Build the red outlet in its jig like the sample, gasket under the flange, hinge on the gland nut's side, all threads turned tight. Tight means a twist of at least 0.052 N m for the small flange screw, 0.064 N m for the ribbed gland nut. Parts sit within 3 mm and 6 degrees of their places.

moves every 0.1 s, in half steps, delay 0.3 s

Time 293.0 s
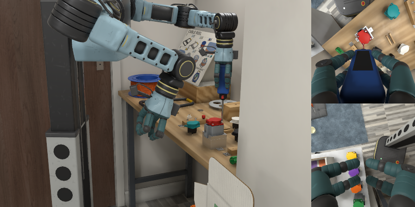C517 R492601492457590492482500598008t519487609i519512609m481513609r481487609e457518460 L561587596500600500525500597032t519524630i519476630m481475630r481526631e532532666

Li504536482m504538480r504461480
L500506504i504536482m504538480r504461480
L503506505499500503500i504536482m504538480r504461480
L505506506497500504500i504536482m504538480r504461480
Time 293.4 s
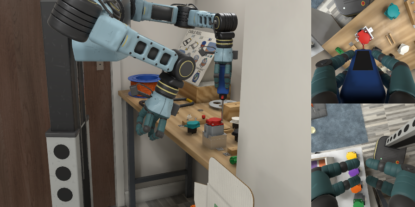C517 R492601492457590492482500598008t519487609i519512609m481513609r481487609e457518460 L561588596500600500525500597032t519524630i519476630m481475630r481526631e532532667

L506506504498500505500i504536482m504538480r504461480
L503506496504500503500i504536482m504538481r504461481
L497506495508500498500i504536482m504538481r504461481
L487506497507500492500i504536482m504538480r504461480
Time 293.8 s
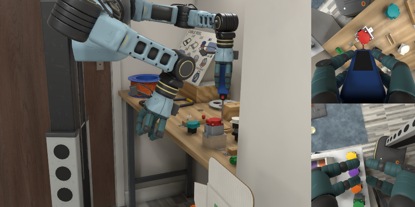C517 R491601492457590492482500598008t519487609i519512609m481513609r481487609e457518460 L562588596499600499525501597032t519524630i519476630m481475630r481526631e532532667

L484506504500500491500i504536482m504538480r504461480
L489506514494500496500i504536482m504538480r504461480
L499506516492500502500i504536482m504538480r504461480
L508506507497500508500i504536482m504538481r504461481
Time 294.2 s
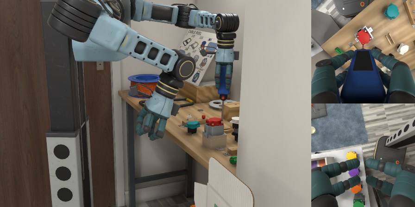C517 R492601492457590492482500598008t519487609i519512609m481513609r481487609e457518460 L562588596500600502525498597032t519524630i519476630m481475630r481526631e532532665

L506506495504500507500i504536482m504538481r504461481
L498506487510500502500i504536482m504538480r504461480
L491508491506500495500i504536482m504538480r504461480
L487508502498500492500i504536482m504538480r504461480
